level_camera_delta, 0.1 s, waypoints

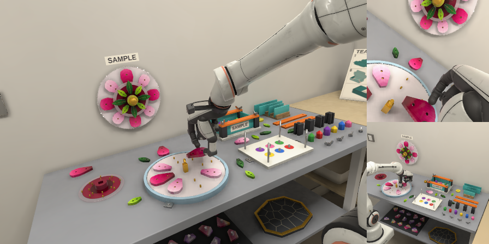R 28 367 688, -2 100 1, -43 -1 90, 23, tips 24 37 155, 24 97 156, 9 64 89, -14 60 80, -31 60 73. Base. Camera 426, -4 34 94, 99 11 0

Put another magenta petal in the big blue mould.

R520509495499499498484t501515495i502485494m500500500r500500500l501499500 B500500500
